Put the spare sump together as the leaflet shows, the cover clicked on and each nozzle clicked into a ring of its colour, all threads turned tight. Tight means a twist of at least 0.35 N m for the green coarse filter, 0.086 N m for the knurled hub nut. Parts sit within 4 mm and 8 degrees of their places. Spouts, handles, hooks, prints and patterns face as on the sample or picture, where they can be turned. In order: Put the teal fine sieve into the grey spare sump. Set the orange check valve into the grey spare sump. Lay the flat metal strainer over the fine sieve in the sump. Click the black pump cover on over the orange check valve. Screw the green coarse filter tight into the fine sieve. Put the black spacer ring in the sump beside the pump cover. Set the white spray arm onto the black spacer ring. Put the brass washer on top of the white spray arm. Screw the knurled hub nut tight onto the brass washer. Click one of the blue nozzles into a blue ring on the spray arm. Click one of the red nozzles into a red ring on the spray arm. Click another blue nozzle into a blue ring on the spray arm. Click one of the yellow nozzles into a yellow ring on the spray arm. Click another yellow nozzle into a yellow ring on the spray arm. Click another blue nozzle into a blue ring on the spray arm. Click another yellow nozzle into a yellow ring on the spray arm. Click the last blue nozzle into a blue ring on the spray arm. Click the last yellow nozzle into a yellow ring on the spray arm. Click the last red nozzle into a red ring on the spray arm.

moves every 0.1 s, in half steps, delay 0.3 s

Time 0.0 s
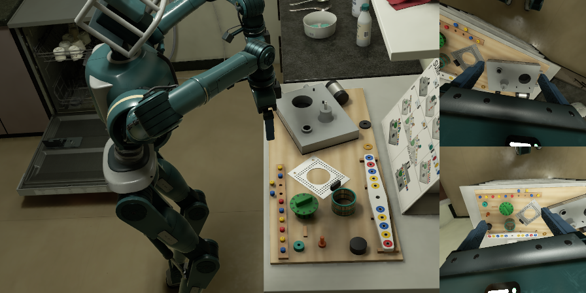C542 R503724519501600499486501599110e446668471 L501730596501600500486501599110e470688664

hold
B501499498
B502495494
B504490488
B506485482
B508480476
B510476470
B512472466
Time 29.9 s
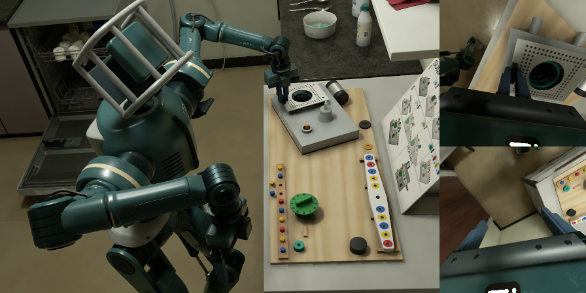C542 R478724414500600499537501593110e405668401 L521785625501600500596499527010e450714644

L502502499
L502506499
L500510497
L499512498
L500512500
L500512500
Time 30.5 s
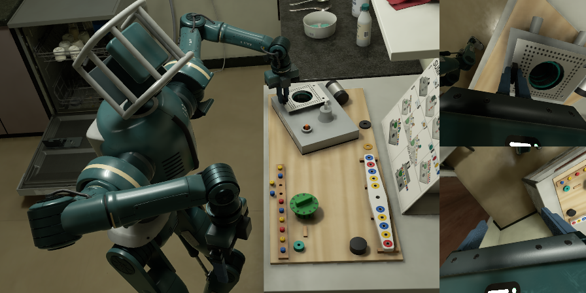C542 R478724414500600499537501593110e405668401 L522786625501600500596499527010e451714644

L500510500
L500510500
L500510500
L500510500
hold
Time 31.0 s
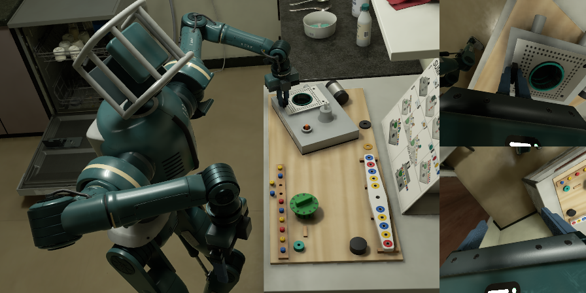C542 R478724414500600499537501593110e405668401 L522789624501600500596499527010e452714644

hold
hold
L500500500
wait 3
L500500500500500500510
L500500500500500500508
hold
hold
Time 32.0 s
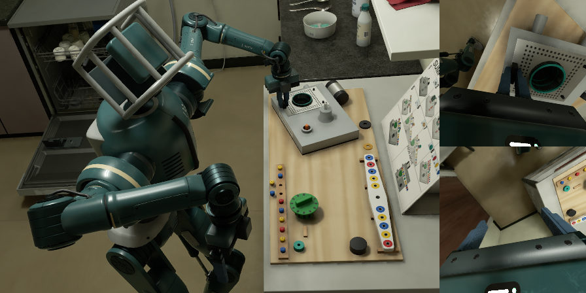C542 R478724414500600499537501593110e405668401 L522790624501600500596499527010e452714644

L500494500
L500474500
L504458489500502500540
L512458458500504500540
L518472426500506500540
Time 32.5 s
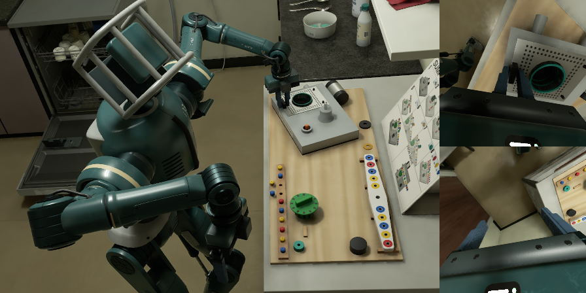C542 R478724414500600499537501593110e405668401 L522789625501600500596499527018e451714644

L525492397500510500500
L529504380498512501500
L531510373498512501500
L529512375500514500500
L529512375500516500500
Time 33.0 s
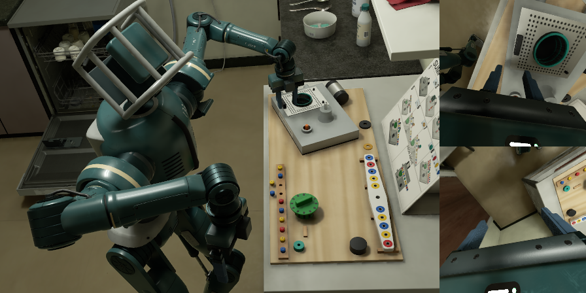C542 R478724414500600499537501593110e405668401 L526782606501600500598499521052e464715643

L529510375500516500500
L531510376499516498500e607520437
L531510376499516498500e602512428
L532510375499516498500
L531510373500516500500
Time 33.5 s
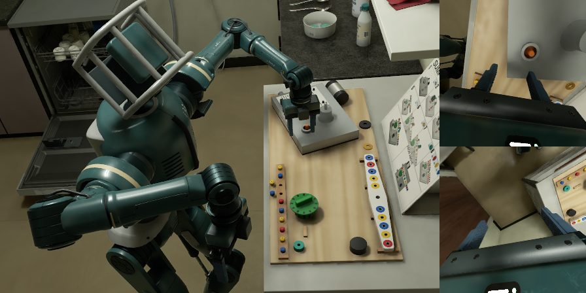C542 R478724414500600499537501593110e405668401 L534785572500600500600500507060e494721631

L529512375500516500500
L529512375499516498500
L529510375499516498500
L529510375499516498500
L531510373499516498500
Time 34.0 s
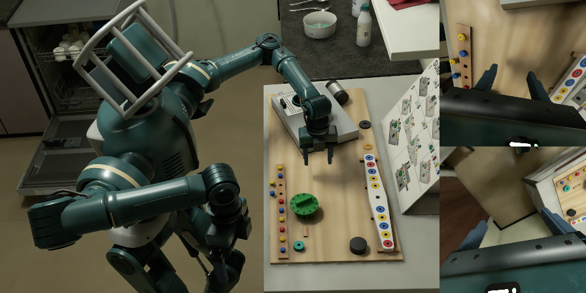C542 R478724414500600499537501593110e405668401 L543788538500600500600500492060e517725604

L531510373500516500500
L529510375498516501500
L529512375497514500500
L531512376499514498500
L530510385499512498500
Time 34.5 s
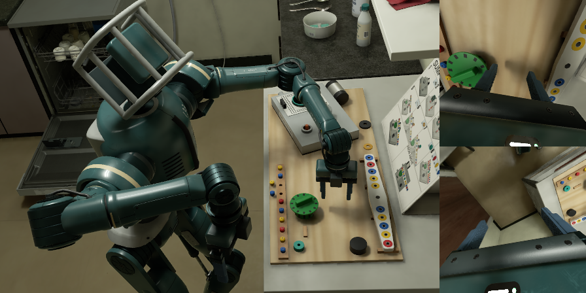C542 R478724414500600499537501593110e405668401 L551790503500600500597500478060e526729570

L524506408499508498500
L519506439499506498500
L512502471
L505502493
hold
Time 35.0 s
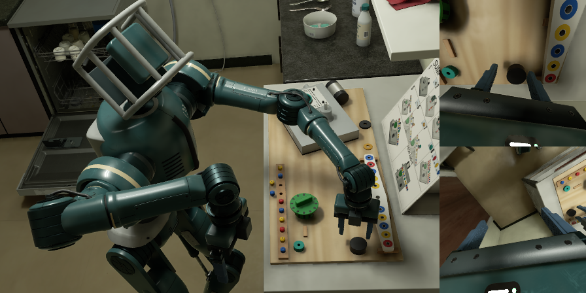C542 R478724414500600499537501593110e405668401 L557793474500600500595500468060e520730537

hold
hold
L500518500
L500536500502500499500
L498534501
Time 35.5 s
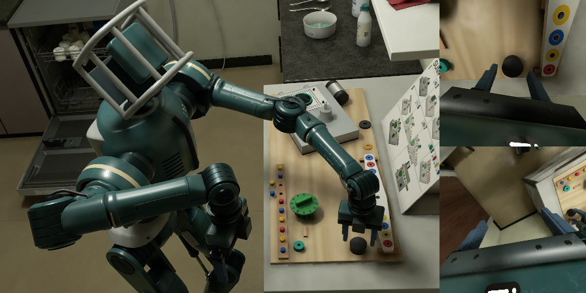C542 R478724414500600499537501593110e405668401 L558793472500600499594499467060e520730536

L500522500
L501512502
L500504500500500500460
L500500500500500500460
L500500500500500500460
